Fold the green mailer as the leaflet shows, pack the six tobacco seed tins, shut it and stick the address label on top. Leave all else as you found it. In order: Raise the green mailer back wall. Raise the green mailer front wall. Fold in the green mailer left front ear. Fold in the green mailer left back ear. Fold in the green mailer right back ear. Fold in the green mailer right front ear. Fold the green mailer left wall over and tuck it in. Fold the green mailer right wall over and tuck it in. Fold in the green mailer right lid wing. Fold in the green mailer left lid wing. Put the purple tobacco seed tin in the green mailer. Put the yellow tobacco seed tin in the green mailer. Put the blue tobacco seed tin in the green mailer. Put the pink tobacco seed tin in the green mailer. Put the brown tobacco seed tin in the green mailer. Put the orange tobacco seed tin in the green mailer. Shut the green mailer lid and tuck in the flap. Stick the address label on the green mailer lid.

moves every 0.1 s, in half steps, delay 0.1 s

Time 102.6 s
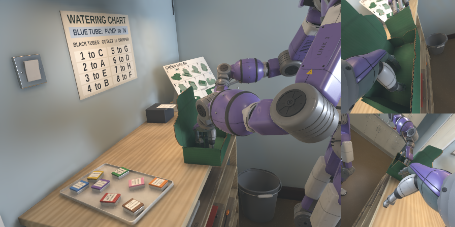C517 R548591510490597480462478410096t522492624i524608623m507606625r490540568e629544526 L523602450500600500520500402048t516486624i524423625m506425625r490459560e560544361

Ri500498501r500500498
R497500497497500499500t497504501i500491502m500496500 Lm500501500
R494496491492498501500t499511502i500485502m500494500 Lt500492499
R490490485487498505500t500514501i500486500m500489499 Lr500499499
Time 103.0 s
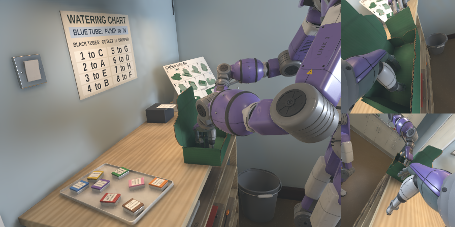C517 R548591509490597477463475411090t515493625i524597626m506599626r490540566e628544526 L523602450500600500520500402047t516486624i524423625m506425625r490459560e560544361

R489488483485498506500t500511500i500489500m500489500
R491490482487498505500t500508500i500489500m500489500
R491490482485498506500t500510500i500488500m500488500
R488490481485498506500t500511500i500495500m500490500
